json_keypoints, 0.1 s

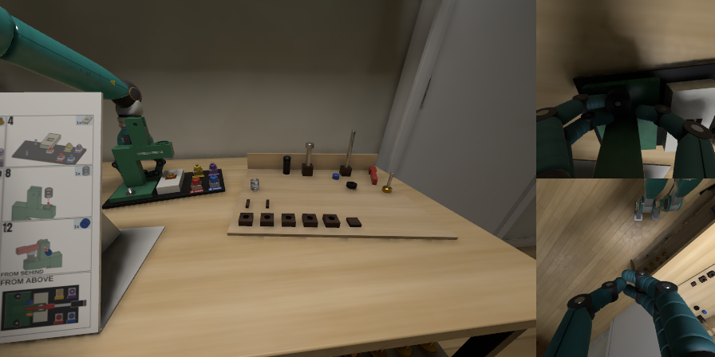R 331 -273 336, 0 1 -100, 0 100 1, 0, tips 0 -7 145, 12 3 146, -12 3 146. L 348 660 27, -11 -9 -99, 70 -72 -1, 30, tips 0 21 129, 12 -29 132, -12 -22 130. Base. Head 37 26. Camera 180 55 266, 72 54 -44, 60 -80 0
{"right": {"points": [331.0, -273.4, 456.1, 331.1, -282.7, 336.0, 331.1, -262.7, 336.1], "thumb": [0.0, -7.2, 144.9], "index": [11.5, 3.0, 146.2], "middle": [-11.5, 3.0, 146.2]}, "left": {"points": [361.3, 670.7, 146.0, 365.3, 642.1, 26.9, 330.7, 677.6, 27.6], "thumb": [0.0, 21.3, 128.8], "index": [11.5, -28.5, 132.1], "middle": [-11.5, -22.1, 130.4]}, "base": [0.0, 0.0, 0.000], "head": [0.644, 0.454]}

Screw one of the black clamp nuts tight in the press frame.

{"right": {"points": [331.9, -272.8, 456.2, 332.0, -282.1, 336.2, 331.9, -262.1, 336.3], "thumb": [0.0, -6.2, 144.5], "index": [11.5, 1.6, 145.7], "middle": [-11.5, 1.6, 145.7]}, "left": {"points": [373.6, 678.6, 147.0, 385.8, 657.5, 27.1, 352.9, 691.8, 27.2], "thumb": [0.0, 22.0, 129.4], "index": [11.5, -20.5, 130.1], "middle": [-11.5, -22.3, 130.3]}}
